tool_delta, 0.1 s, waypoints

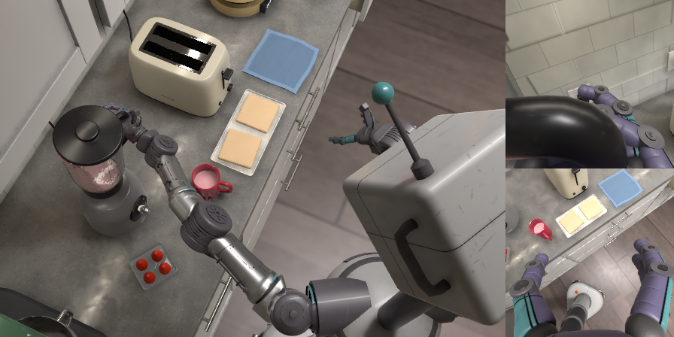R 235 1102 579, -38 74 55, 82 0 57, 78, tips 0 -45 96, 8 44 97, -8 44 97. L -303 1199 680, -76 -7 64, 58 36 73, 0, tips 0 -4 90, 8 25 29, -8 26 26. Camera 1519, 3 92 40, 100 -3 0

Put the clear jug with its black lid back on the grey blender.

R499500500500500500499t500500500i500500500m500500500 L496496499499498498500t500497499i500467484m500465487
